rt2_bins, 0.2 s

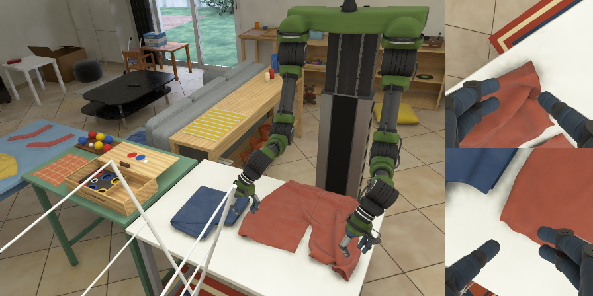R 670 -174 917, 0 0 -100, -71 70 0, 42, tips 0 -30 146, 12 28 147, -12 29 147. L 675 258 917, 0 0 -100, 79 -61 -1, 42, tips 0 30 146, 12 -29 147, -12 -29 147. Base. Camera 1542 377 1852, -69 -50 -52, -54 84 -9

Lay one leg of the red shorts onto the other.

0 128 128 115 128 128 128 170 128 128 128 128 128 128 128 128 128 128 128 115 128 128 128 171 128 128 128 128 128 128 128 128 128 128 128 128
